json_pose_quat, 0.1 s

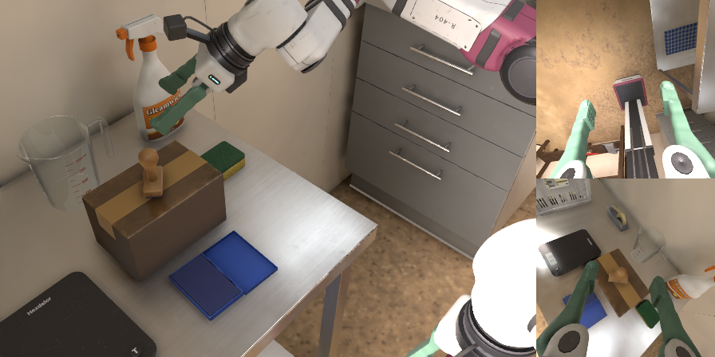R 449 -594 291, 50 -53 -68, -73 -68 0, 80. L 524 -61 245, 0 0 -100, 0 -100 0, 100. Camera 830 -38 793, -52 -48 -71, -68 73 0
{"right": {"position": [0.449, -0.594, 0.291], "rotation": [0.158, 0.842, -0.365, 0.365], "gripper": 0.080}, "left": {"position": [0.524, -0.061, 0.245], "rotation": [0.000, 1.000, 0.001, 0.000], "gripper": 0.100}}

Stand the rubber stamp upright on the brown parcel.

{"done": true}
